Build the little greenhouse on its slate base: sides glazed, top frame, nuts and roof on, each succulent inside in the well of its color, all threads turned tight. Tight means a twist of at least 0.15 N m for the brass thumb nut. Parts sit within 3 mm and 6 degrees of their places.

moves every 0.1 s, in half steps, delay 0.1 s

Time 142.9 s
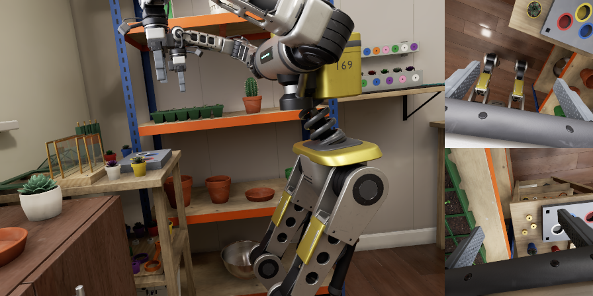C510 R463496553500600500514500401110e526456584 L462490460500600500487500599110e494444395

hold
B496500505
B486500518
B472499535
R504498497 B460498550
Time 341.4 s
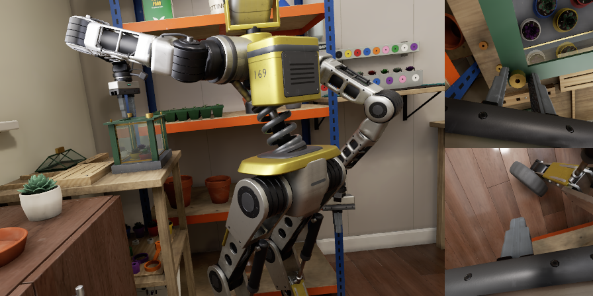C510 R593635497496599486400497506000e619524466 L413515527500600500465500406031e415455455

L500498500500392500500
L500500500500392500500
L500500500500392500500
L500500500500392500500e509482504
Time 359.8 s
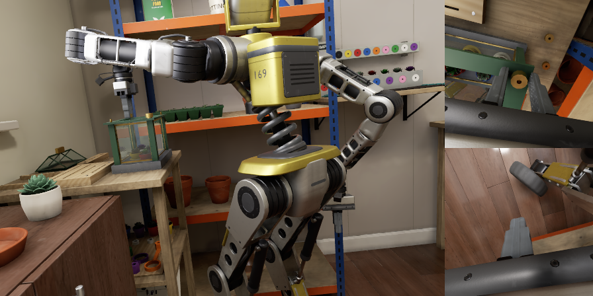C510 R593635497496599486400497506000e619524466 L413516527500600500498500600031e412463455

L500500500500392500500
L500500498500390502500
L500500500500390502500e504486497
L500500500500392500500
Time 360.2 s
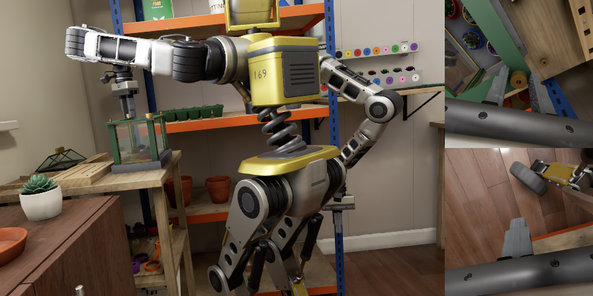C510 R593635497496599486400497506000e619524465 L413516527500600500419500559031e413461455

L500500500500392500500
L500500500500392500500
L500500500500392500500
L500500500500392500500e504486501
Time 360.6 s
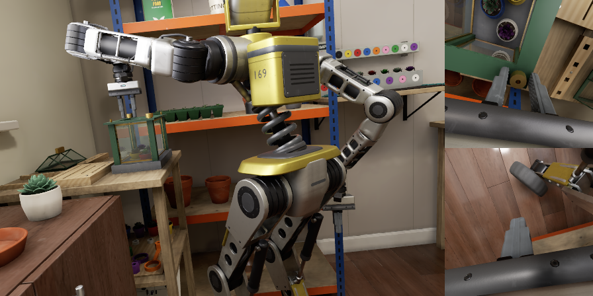C510 R593635497496599486400497506000e619524466 L413516527500600500402500482031e413459455

L500500500500392500500
L500500500500390500500
L500500500500390500500
L500500500500392502500e507484503
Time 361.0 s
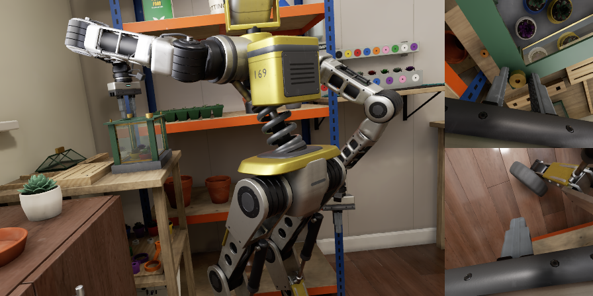C510 R593635497496599486400497506000e619524466 L413516527500600500446500416031e414457455

L500500500500392500500
L500500500500392500500
L500500500500392500500
L500500500500392500500
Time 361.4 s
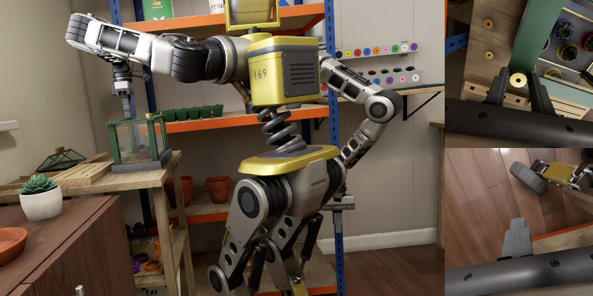C510 R593635497496599486400497506000e619524466 L413515527500600500514500401031e415454456

L500500500500392500500e509482504
L500500500500390500500
L500500500500398500500
L500500500500438500500
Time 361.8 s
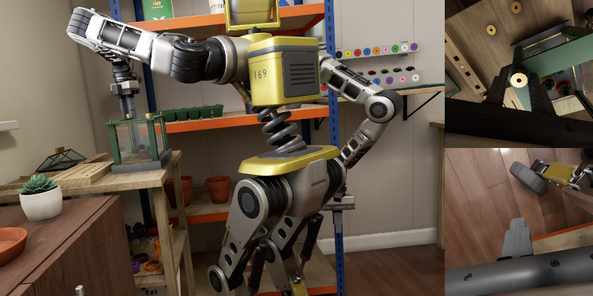C510 R593635497496599486400497506000e619524465 L413515527500600500582500443031e417450456

L500500500500478500500
hold
hold
L500500500500542500469
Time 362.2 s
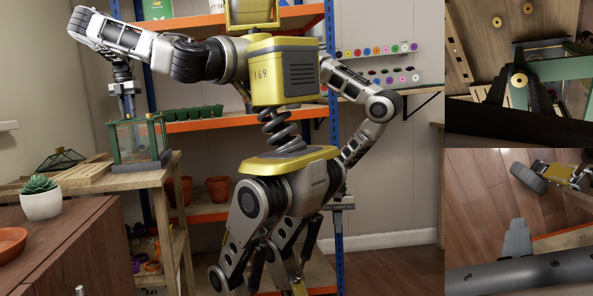C510 R593635497496599486400497506000e619524465 L413516527500600500595500468031e417450456

L500500500500584500500
L500500500500600500500
L500500500500602500500
L500500500500602500500e496508501
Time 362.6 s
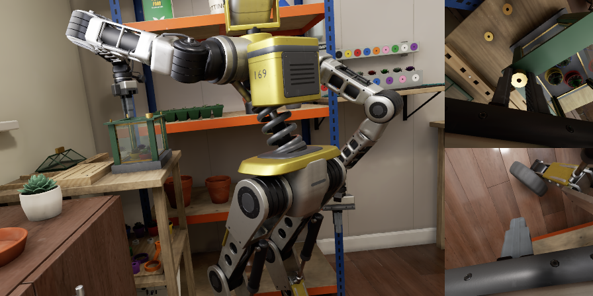C510 R593635497496599486400497506000e619524465 L413515527500600500561500421020e416452456

L500500500498602500500
L500500500498602500500
L500500498500602500500
L500500498500600500500
